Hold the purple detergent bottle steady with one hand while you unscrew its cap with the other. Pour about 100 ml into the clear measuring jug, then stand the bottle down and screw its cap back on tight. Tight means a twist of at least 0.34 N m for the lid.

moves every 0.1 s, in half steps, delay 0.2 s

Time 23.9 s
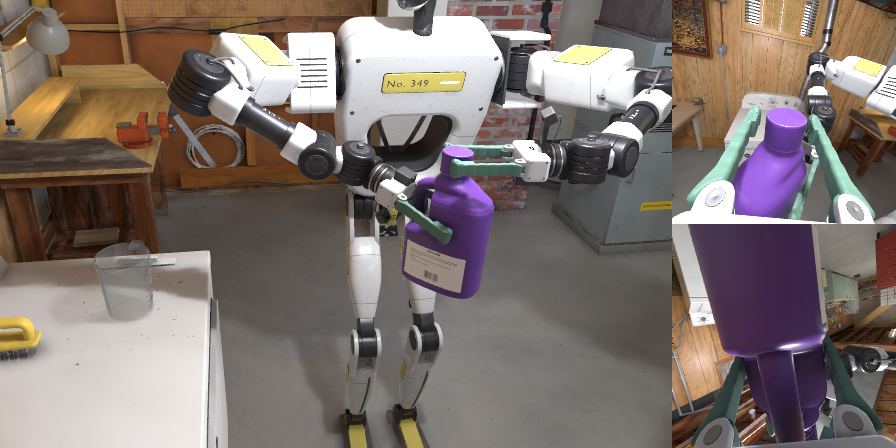C528 R564639506578526444558500581098e434582549 L554605510400500504504500600072e680590573

L499500510500544500460
L499500507500528500460
L499498507500512500460
hold
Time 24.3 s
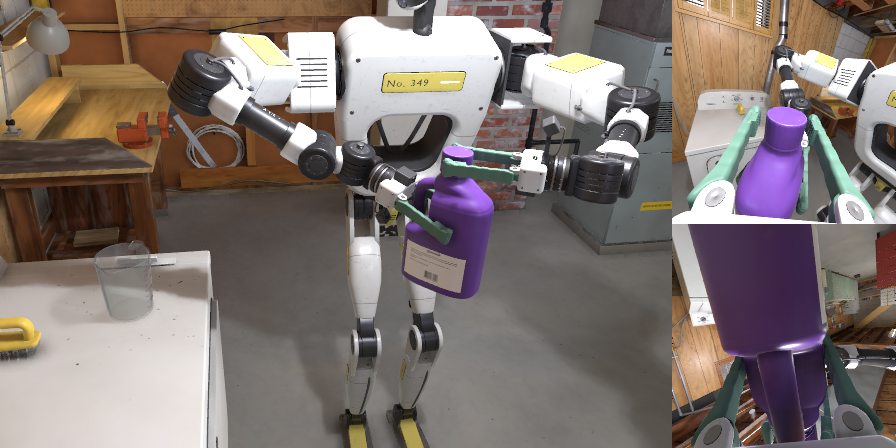C528 R564639506578526444558499581098e434582549 L555606511407501536536500593072e662599564

L501498506499500503460
L499498503498500501460
L498498501500500500490
L498498501500500500490
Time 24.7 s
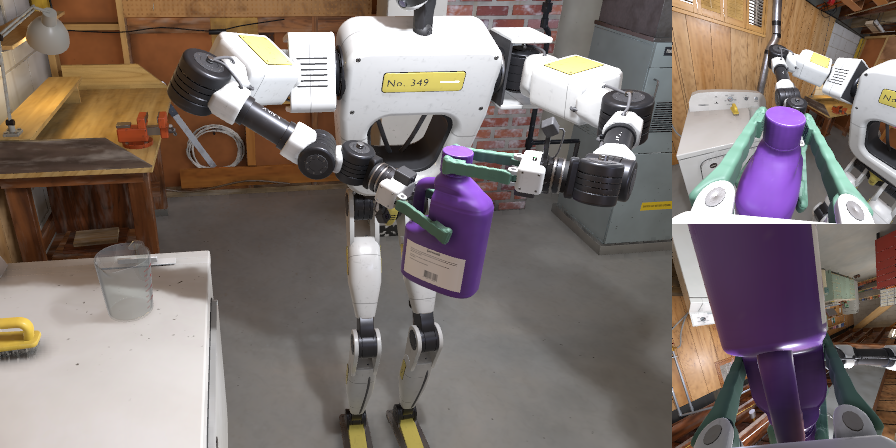C528 R564639506578527444558500581098e434582549 L555606512408500539539500592053e659600563

L499498503498500501490
L499498503498492501500
L497498499498480501500
L496498498498466501500
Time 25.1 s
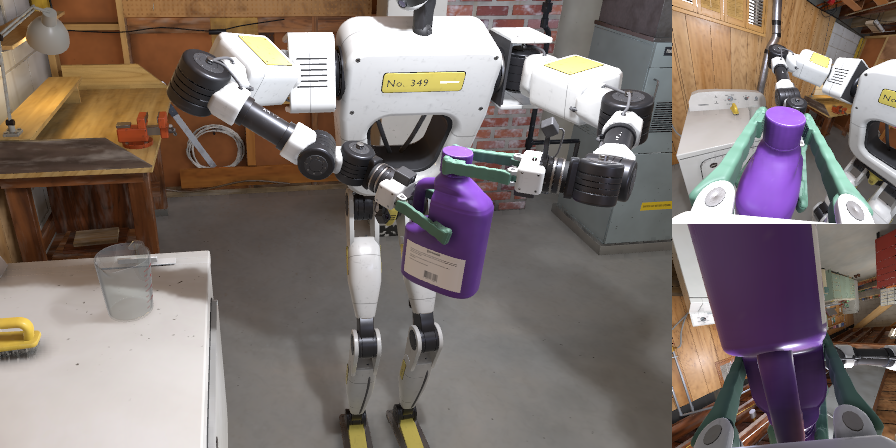C528 R564639506579526444558499581098e434582549 L555606511408500539539500592052e659600563

L498496497498456501500
L501496497499450503500
L500496496499448503500
L500498496498448501500
